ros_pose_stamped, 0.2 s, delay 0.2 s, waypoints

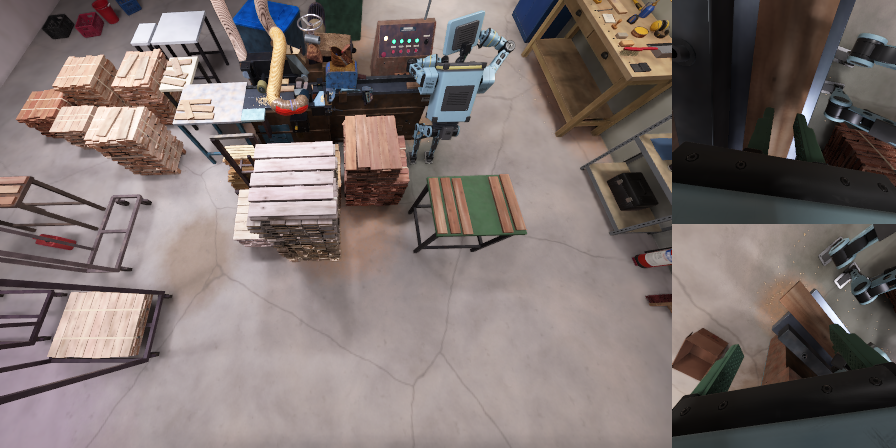R 430 -179 241, -1 0 -100, -88 48 1, 110. L 379 25 42, 0 0 -100, -100 -2 0, 26. Base. Camera -1845 1004 1797, 34 4 -94, 1 -100 -4
right_pose: {position: {x: 0.4302, y: -0.1791, z: 0.2411}, orientation: {x: 0.509, y: -0.861, z: 0.000, w: 0.005}}
right_gripper: {position: 0.1097}
left_pose: {position: {x: 0.3789, y: 0.0252, z: 0.0415}, orientation: {x: -0.715, y: 0.700, z: -0.001, w: 0.001}}
left_gripper: {position: 0.0260}
base: {forward: 0.0000, left: 0.0000, turn_left: 0.000}

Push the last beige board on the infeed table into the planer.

right_pose: {position: {x: 0.4331, y: -0.1797, z: 0.2506}, orientation: {x: 0.468, y: -0.883, z: 0.003, w: -0.029}}
left_pose: {position: {x: 0.3799, y: 0.0254, z: 0.0251}, orientation: {x: -0.714, y: 0.700, z: -0.001, w: 0.001}}
